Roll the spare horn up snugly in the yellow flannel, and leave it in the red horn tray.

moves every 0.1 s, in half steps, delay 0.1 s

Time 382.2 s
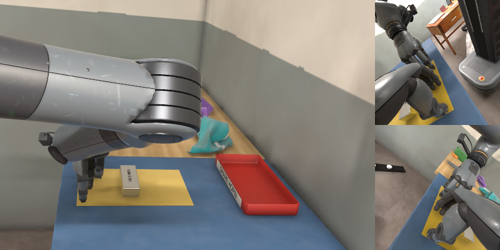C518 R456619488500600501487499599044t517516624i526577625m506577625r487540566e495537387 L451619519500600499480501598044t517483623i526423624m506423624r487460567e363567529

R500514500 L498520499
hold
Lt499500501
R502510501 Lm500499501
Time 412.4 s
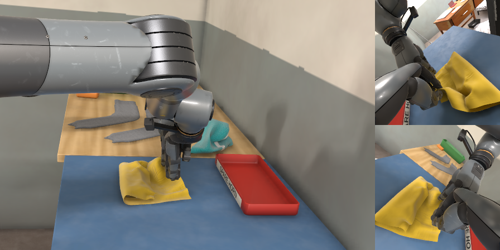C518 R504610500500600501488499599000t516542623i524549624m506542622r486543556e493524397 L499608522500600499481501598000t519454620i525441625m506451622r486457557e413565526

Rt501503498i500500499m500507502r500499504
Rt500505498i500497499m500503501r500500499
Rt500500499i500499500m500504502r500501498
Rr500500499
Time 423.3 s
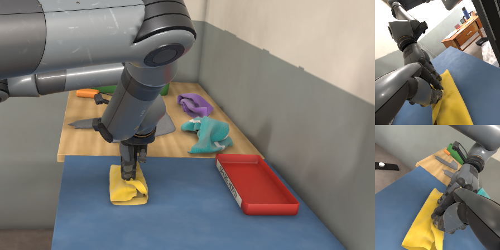C518 R479613499500600501488499599000t517546621i524553625m506549623r486543556e490516400 L476611518504596472482528594000t517452621i525440627m506461618r486457557e390573528

R474492496 L480490496
R474492496 L480490496
R474494494 L480492496
R476492495 L484494498
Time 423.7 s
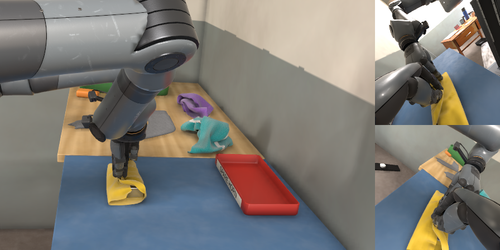C518 R473611498500600501488499599000t517546621i524553625m506549623r486543556e491517398 L472609517504596472482528594000t517452621i525440627m506461618r486457557e385572529

R486496497 L490496498
hold
hold
hold
R506506502 L504508502
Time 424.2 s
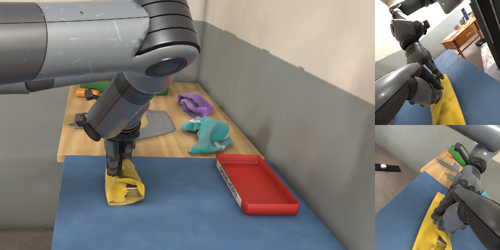C518 R471610497500600501488499599000t517546621i524553625m506549623r486543556e492518397 L470609517504596472482528594000t517452621i525440627m506461618r486457557e383572529

R510514502 L506514500
R514514502 L513512501
R520508504 L518506503
R523502503 L520502504
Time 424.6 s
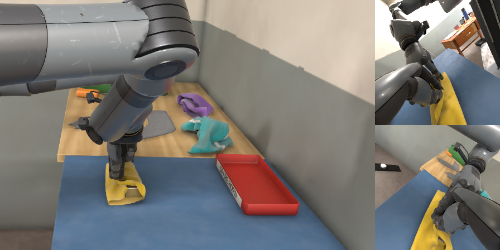C518 R473613498499600501488499599000t517546621i524553625m506549623r486543556e492519398 L471611517504596472482528594000t517452621i525440627m506461618r486457557e385573529

R521500502e493486512 L518502503
R523500503e492480510 L519500501
R523500503 L519500501
R522502505 L520500504
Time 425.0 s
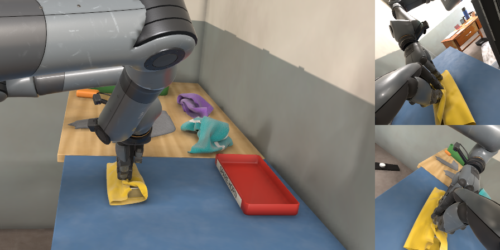C518 R477613498500600501488499599000t517546621i524553625m506549623r486543556e490516400 L476611518504596472482528594000t517452621i525440627m506461618r486457557e389573528

R522502505 L520500504
R512500503
hold
hold
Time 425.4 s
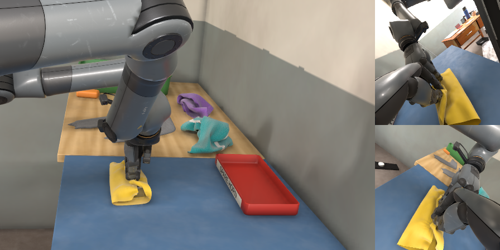C518 R482613499499600501488499599000t517546621i524553625m506549623r486543556e489513402 L479611518504596472482528594000t517452621i525440627m506461618r486457557e393573528

R500500500 L500500500
hold
R502500501 L503500499
R506494500 L508496501
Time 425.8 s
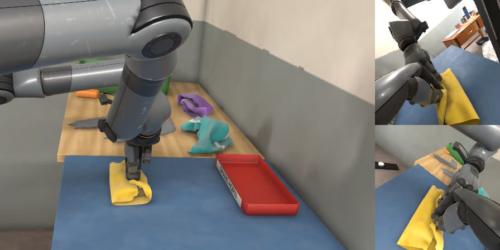C518 R482613499500600501488499599000t517546621i524553625m506549623r486543556e489513402 L479611518504596472482528594000t517452621i525440627m506461618r486457557e393573528

R511488500e502496496 L514494502
R510480502e505496489 L513484501
R506474500 L506474500
R500468500 L502466501
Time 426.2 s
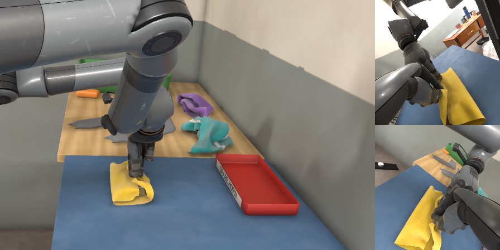C518 R484611499500600501488499599000t517546621i524553625m506549623r486543556e489512401 L481610518504596472482528594000t517452621i525440627m506461618r486457557e395572528

R496468500 L496466500
R486476497 L486474498
R476484495 L476482495
R472486495 L472484495
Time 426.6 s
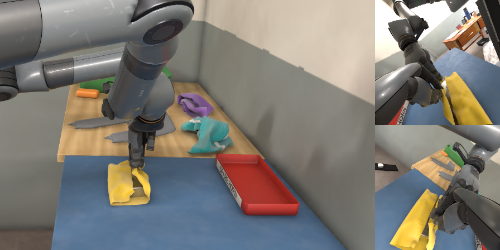C518 R482604499500600501488499599000t517546621i524553625m506549623r486543556e489508400 L480603518504596473482528594000t517452621i525440627m506461618r486457557e394571529

R474488496 L474488496
R484494496 L484492498
hold
hold
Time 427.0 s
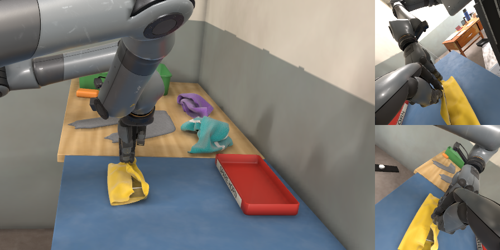C518 R477602498500600501488499599000t517546621i524553625m506549623r486543556e489507398 L475600518505596473482528594000t517452621i525440627m506461618r486457557e389570530

R500500500
hold
hold
hold
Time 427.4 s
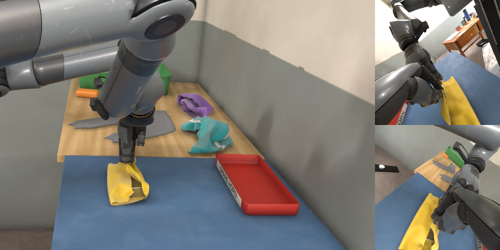C518 R477602498500600501488499599000t517546621i524553625m506549623r486543556e489507398 L475600518504596472482528594000t517452621i525440627m506461618r486457557e389570530

R492500499 L496504498
R482498497 L492506499
R478498495 L488506497
R477496497 L488506497
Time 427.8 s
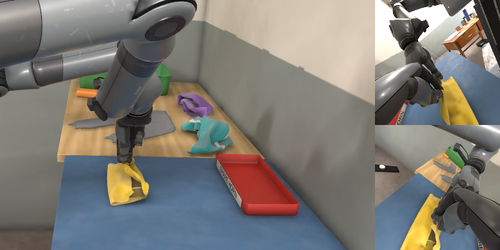C518 R476602498500600501488499599000t517546621i524553625m506549623r486543556e489508398 L475601518504596472482528594000t517452621i525440627m506461618r486457557e388571530

R477496497 L488506497
R478498495 L490506498
hold
R496500498 L498500499
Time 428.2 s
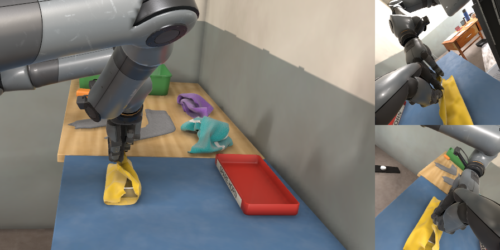C518 R471602498500600501488499599000t517547621i524553625m506548623r486543556e490509397 L472603517504596472482528594000t517452621i525440627m506461618r486457557e385571530

hold
hold
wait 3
R496516498 L496512500
R494532500 L492526499
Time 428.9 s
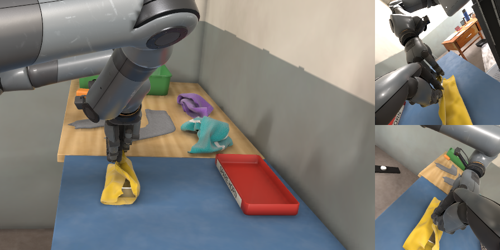C518 R470602497500600501488499599000t517547621i524553625m506548623r486543556e490509397 L472603517504596472482528594000t517452621i525440627m506461618r486457557e385571530

R494540500e507538505 L490532498
R496538500e505536504 L490530498
R500534500e503530503 L496524498
R507526499 L504518500
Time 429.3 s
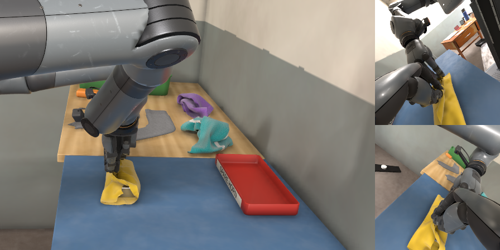C518 R469609497500600501488499599000t517547621i524553625m506548623r486543556e492517397 L470609517504596472482528594000t517452621i525440627m506461618r486457557e383572529

R516514502 L513508501
R523506503 L517502501
R526500504 L518500503
R526500504 L518500503
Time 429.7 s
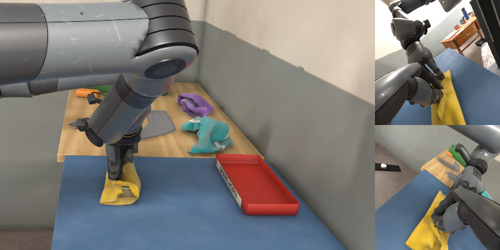C518 R472613498500600501488499599000t517547621i524553625m506548623r486543556e492519398 L472611517504596472482528594000t517452621i525440627m506461618r486457557e386573528

R526500504 L518500503
R528498505 L518500503
R528496505 L523496503
R530492506 L524492504
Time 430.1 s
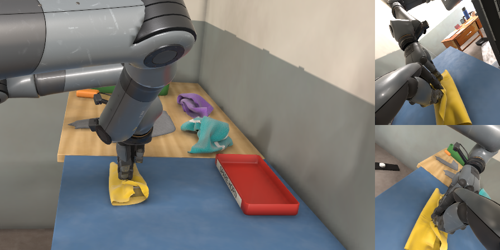C518 R478613499499600501488499599000t517547621i524553625m506548623r486543556e490515400 L476611518504596472482528594000t517452621i525440627m506461618r486457557e390573528

R530486506 L526490504
R530480506e491480505 L526486504
R522470505e502490490 L523478503
R513462499 L514470502
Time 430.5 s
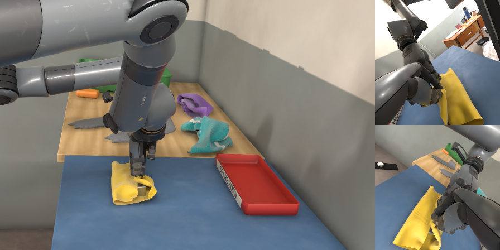C518 R485610500500600501488499599000t517547621i524553625m506548623r486543556e487510403 L482609519504596472482528594000t517452621i525440627m506461618r486457557e396572528

R505452498 L506464500
R494452498 L498464499
R477468497 L482476497e481490510
R461486495 L469490496
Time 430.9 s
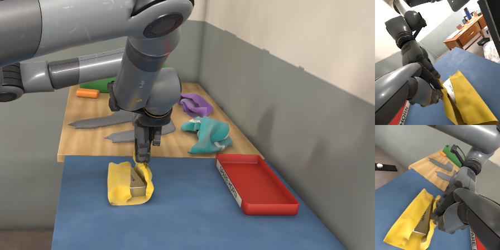C518 R486601500500600501488499599000t517547621i524553625m506548623r486543556e488506399 L484602519504596472482528594000t517452621i525440627m506461618r486457557e398570529

R452502491e485474511 L464500494
R452512491e503504497 L464508494
R454520490e520534489 L466514495
R458524492 L468518493
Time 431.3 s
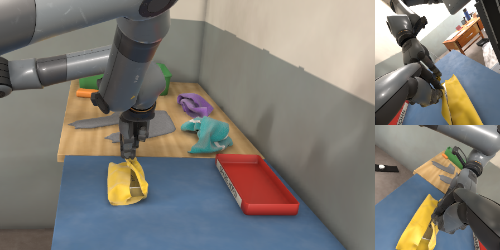C518 R477600499500600501488499599000t517547621i524553625m506548622r486543556e486502400 L476601518504596473482528594000t517452621i525440627m506461618r486457557e390570530

R462526493 L470520494
R466524495 L474518496
R479514498 L484510498
R492504499
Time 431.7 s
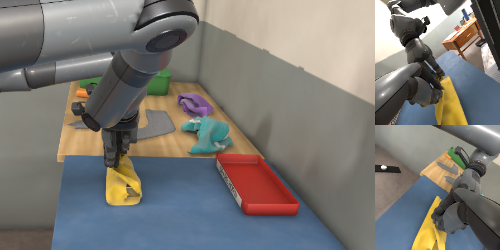C518 R468605497500600501488499599000t517547621i524553625m506548622r486543556e491512398 L470606517504596472482528594000t517452621i525440627m506461618r486457557e383571529

hold
hold
hold
R500500500
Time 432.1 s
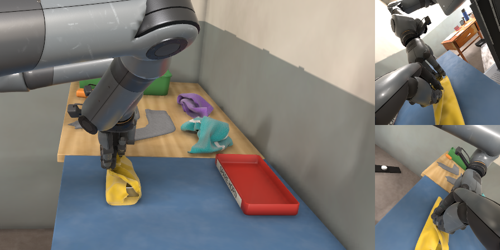C518 R467606497500600501488499599000t517547621i524553625m506548622r486543556e491513398 L469606517504596472482528594000t517452621i525440627m506461618r486457557e382571529

R496500498 L496500498
R490498498 L490498498
R484498496 L484496498
R482496497 L484496498
R482496497 L484496498
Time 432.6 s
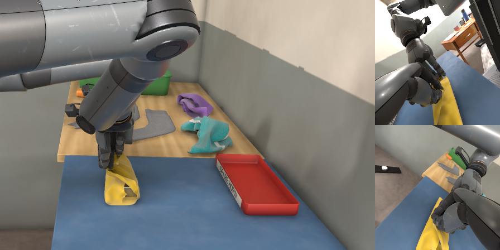C518 R465606497500600501488499599000t517547621i524553625m506548622r486543556e491513397 L467606516504596472482528594000t517452621i525440627m506461618r486457557e380571529

R482496497 L484496498
R486498497 L486498497
hold
L498498499
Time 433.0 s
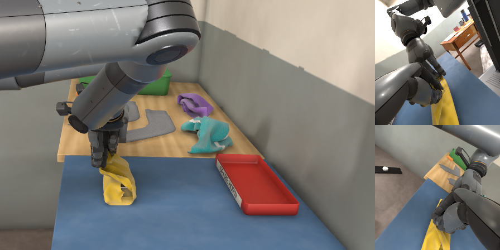C518 R462605496500600501488499599000t517547621i524553625m506548622r486543556e492514397 L464605516504596472482528594000t517452621i525440627m506461618r486457557e377571529

hold
hold
hold
R492498499 L496498500
R486496497 L490498498
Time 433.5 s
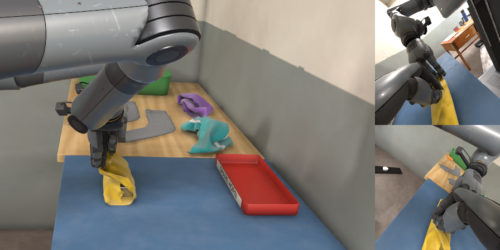C518 R462605496500600501488499599000t517547621i524553625m506548622r486543556e492515397 L464605516504596472482528594000t517452621i525440627m506461618r486457557e377571529

R484494496 L488498497
R484494498 L488496497
R484496498 L488496497
R484496498 L488498497
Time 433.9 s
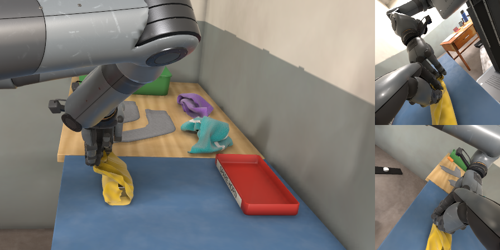C518 R458604496500600501488499599000t517547621i524553625m506548622r486543556e492515397 L461604515504596472482528594000t517452621i525440627m506461618r486457557e374571529

L492498499
R496498498
hold
hold
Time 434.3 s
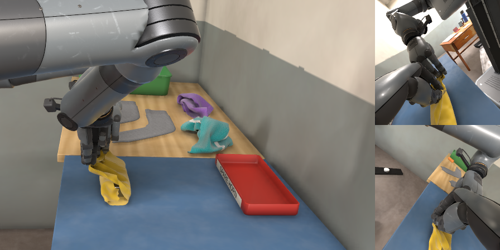C518 R456604495500600501488499599000t517547621i524553625m506548622r486543556e492515397 L460604515504596472482528594000t517452621i525440627m506461618r486457557e373570529

hold
hold
L500500500
hold
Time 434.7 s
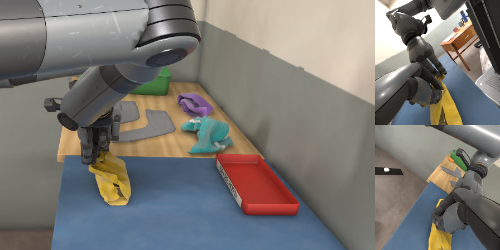C518 R456603495500600501488499599000t517547621i524553625m506548622r486543556e492515397 L460604515504596472482528594000t517452621i525440627m506461618r486457557e373570529

hold
hold
hold
hold
hold
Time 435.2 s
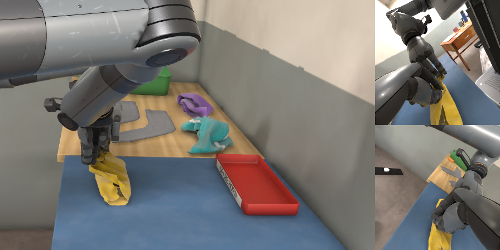C518 R457603495500600501488499599000t517547621i524553625m506548622r486543556e492515397 L460604515504596472482528594000t517452621i525440627m506461618r486457557e373570529

hold
hold
hold
R496508498 L494508500t504475486m500503498
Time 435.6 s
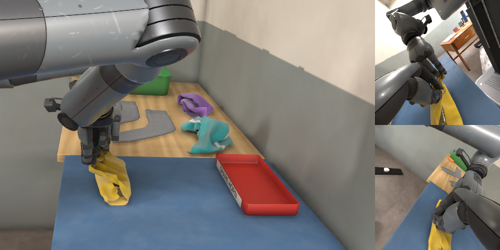C518 R457603495500600501488499599000t517547621i524553625m506548622r486543556e492515397 L460604515504596472482528594000t517452621i525440627m506461618r486457557e373570529

R492516499 L489514500t502487493i499516494m500493502r500501502
R490518498 L487514501t500513501i501494499m500478505r500501505
R490516498 L488510504t500528503i501486499m500468507r500502509
R494510498 L489506506t500530504i502484499m500470506r500502507
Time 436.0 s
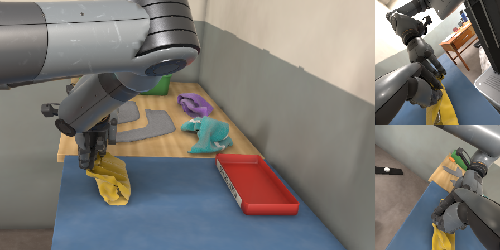C518 R455607495500600501488499599000t517547621i524553625m506548622r486543556e492518397 L458607515504596472482528594000t519454620i525438626m506451620r487459560e371571529

L488502508t499525502i501487499m500479502r500501505
L488500508t499511500i501494499m500491500
R500500500 L488500508t499504499i500498499
L487500510
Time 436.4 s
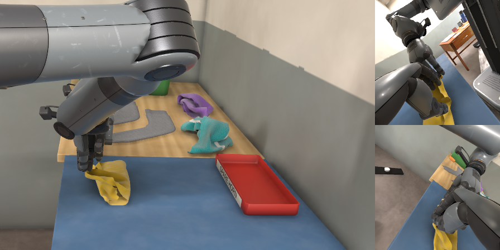C518 R454608495500600501488499599000t517547621i524553625m506548622r486543556e492520397 L455607517504596472482528594045t517484624i526423625m506423624r487460567e369571528

L487500512
L484500513
L484500513
L483496515506500500500
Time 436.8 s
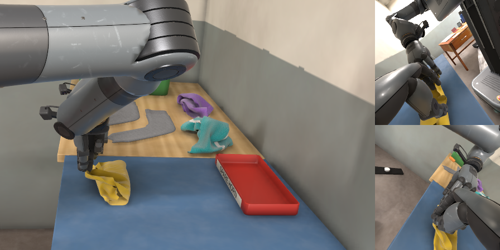C518 R455608495500600501488499599000t517547621i524553625m506548622r486543556e492520397 L452607520504596472482528594044t517484623i526423624m506423624r487460567e367570528

L484492517512500503500
L486490518518500503500
L487490516518500503500
L492494510512500503500
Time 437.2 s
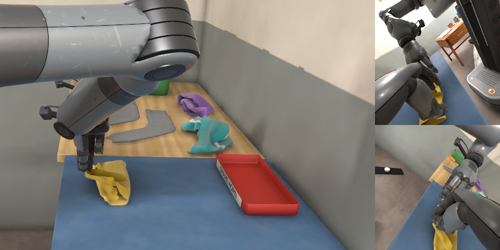C518 R455608495500600501488499599000t517547621i524553625m506548622r486543556e492520397 L449606524503598482482518597045t517484623i526423624m506423624r487460567e364567529

hold
hold
hold
R501506492 L519488495t500495500i500505500m500505500
R500512485 L541480489t500489500i499510500m500511500
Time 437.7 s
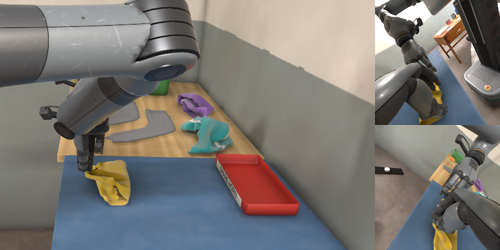C518 R455608495500600501488499599000t517547621i524553625m506548622r486543556e492520397 L448605525502599486481515597045t517484623i526423624m506423624r487460567e363565530

R501516481 L557490487t500489500i499511500m500512500
R503516482e504512491 L564504487t500491500i499509500m500505500
R502516484e505510489 L559510487t500498500i500504500m500504500e552510504
R500516485e505512489 L549514490t500498500i500503500e545506501
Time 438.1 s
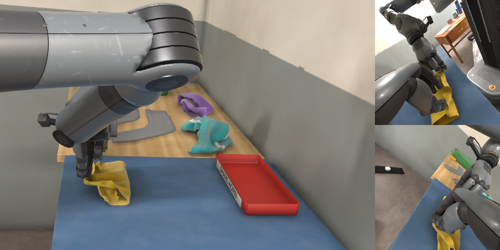C518 R455611491500600501488499599000t517547621i524553625m506548622r486543556e493522394 L459604522502599485481515597022t517472623i525434624m506434624r487460567e373567531

R499516487 L535522493t500498500
R500516489 L519528495t501494499i500503499m500503499r500500499
R501518492 L503524497t500500501i500501500m500501500r500499500
R503518493 L489516500t500496499i500502500m500503499r500500499
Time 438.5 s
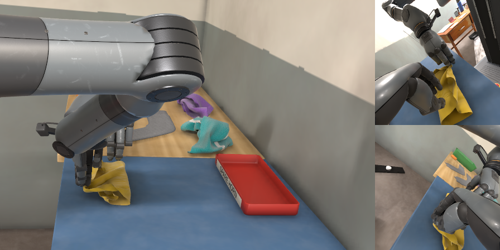C518 R455614488500600501488499599000t517547621i524553625m506548622r486543556e494525392 L468608521502599485481515597016t517469623i525437624m506437624r487460567e381569531

R503518493 L480508501t501487496i499507498m500507497r500500497
R500516494 L474502500t500501500i500499500m500499500r500500501
R500510496 L472502499r500500501
L474502500r500500502
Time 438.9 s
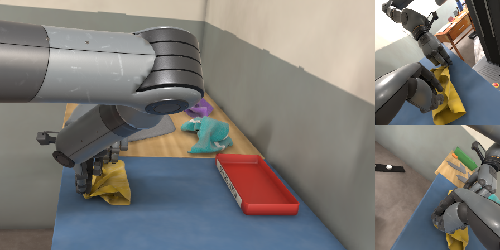C518 R455618487500600501488499599000t517547621i524553625m506548622r486543556e495529391 L464610521502599486481515597004t518462621i525442623m506442622r487460565e377569530

L474504500m500498501
L473508502
L475512503
L478514502
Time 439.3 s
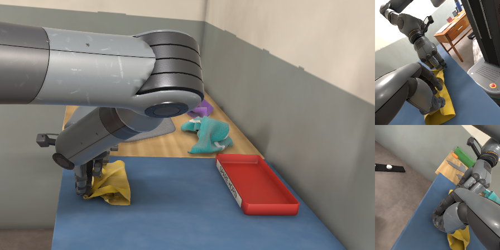C518 R455619487500600501488499599000t517546621i524553625m506548622r486543556e495530391 L458612521503599486481515597016t517469623i525437624m506437624r487460567e371569530

L480514502
L481514503
L481514503
L481514503
